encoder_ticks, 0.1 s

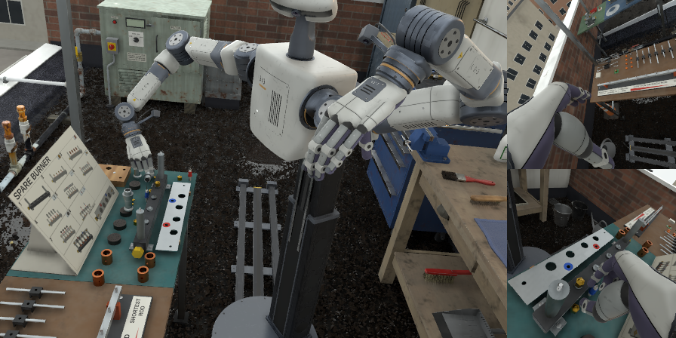R joints 71 73 -111 90 -44 56 89, 366 -361 953, -25 8 -96, 14 99 5, 11, tips 15 29 124, 15 65 126, 6 44 74, -10 40 66, -22 39 60. L joints 40 125 -14 94 125 -79 -5, 348 534 1495, 0 0 -100, -100 0 0, 96, tips 15 12 123, 21 -106 124, 4 -106 125, -13 -107 122, -28 -104 102. Torso joints 881. Base. Camera 799 984 1832, -47 -72 -52, -87 49 10
2854,2884,785,3067,1550,2690,3063,11,15,29,124,15,65,126,6,44,74,-10,40,66,-22,39,60,2499,3471,1888,3116,3470,1150,1992,96,15,12,123,21,-106,124,4,-106,125,-13,-107,122,-28,-104,102,881,0,0,2048

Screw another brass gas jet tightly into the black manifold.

2830,2900,790,3062,1593,2643,3092,11,15,28,125,15,65,126,6,44,74,-10,40,66,-21,39,59,2499,3472,1888,3116,3470,1150,1992,96,15,12,123,21,-106,124,4,-106,125,-13,-107,122,-28,-104,102,881,0,0,2048
